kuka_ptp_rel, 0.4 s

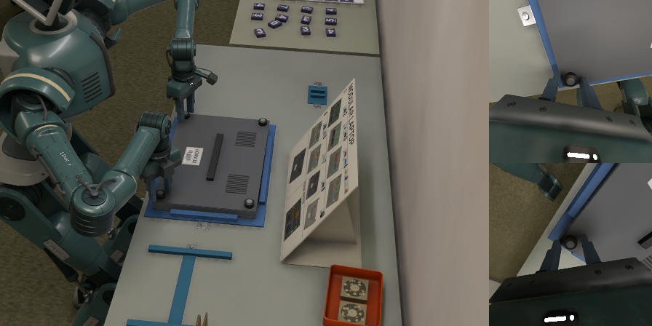R joints 75 52 -86 135 -102 91 121, 309 -166 48, 0 0 -100, 63 78 0, 38. L joints 91 54 -104 135 -98 81 -121, 308 177 48, 0 0 -100, -40 -91 0, 38. Torso joints 338. Base. Camera 658 -1420 1220, -8 76 -64, 99 12 2

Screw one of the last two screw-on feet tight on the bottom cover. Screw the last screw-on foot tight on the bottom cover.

R: PTP_REL {A1 2.78, A2 0.10, A3 -2.57, A4 0.12, A5 0.82, A6 -1.29, A7 -51.18}
L: PTP_REL {A1 -1.71, A2 -0.08, A3 2.26, A4 -0.11, A5 0.04, A6 1.69, A7 51.57}
SET_torso({t1 -1.7})
